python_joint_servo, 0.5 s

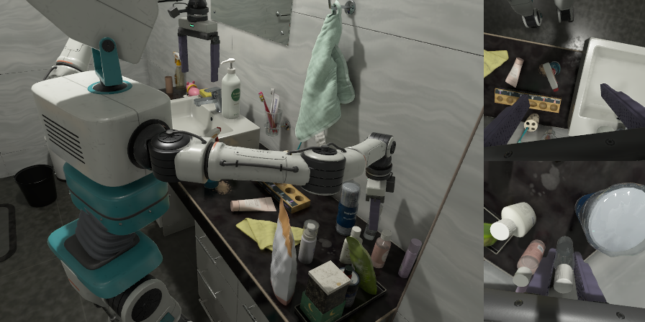R joints 92 62 -105 62 -92 76 -105, 525 -566 99, 6 -15 -99, 96 29 2, 31. L joints 140 15 -111 76 -43 98 -126, 435 74 429, 0 0 -100, 0 100 0, 128. Torso joints 380. Base. Camera -342 -742 778, 67 53 -52, 64 -77 3
right.servo_j([1.613, 1.082, -1.824, 1.089, -1.607, 1.326, -1.834])
right.gripper.move(0.031)
left.servo_j([2.443, 0.270, -1.945, 1.322, -0.748, 1.709, -2.194])
left.gripper.move(0.128)
torso.move(0.380)
base.move(0.000, 0.000, 0.000)

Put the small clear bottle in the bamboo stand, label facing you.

right.servo_j([1.770, 1.348, -1.749, 1.577, -1.619, 1.515, -1.735])
right.gripper.move(0.030)
